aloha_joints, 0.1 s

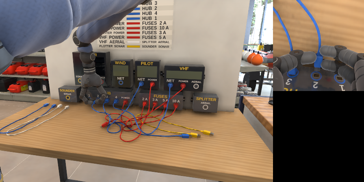R joints 108 16 -122 92 -63 10 69, 839 -34 39, 10 -3 -99, -11 99 -4, 7, tips 0 -16 158, 15 11 159, -15 16 160. Torso joints 652. Base. Camera -103 -538 413, 93 26 -28, 27 -96 0
[1.893, 0.279, -2.127, 1.612, -1.100, 0.178, 1.202, 0.04, 0.000, -0.016, 0.158, 0.015, 0.011, 0.159, -0.015, 0.016, 0.160, 0.652, 0.000, 0.000, 0.000]

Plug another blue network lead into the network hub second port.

[1.892, 0.276, -2.127, 1.604, -1.101, 0.182, 1.201, 0.00, 0.000, 0.006, 0.143, 0.015, -0.005, 0.148, -0.015, -0.004, 0.149, 0.652, 0.000, 0.000, 0.000]
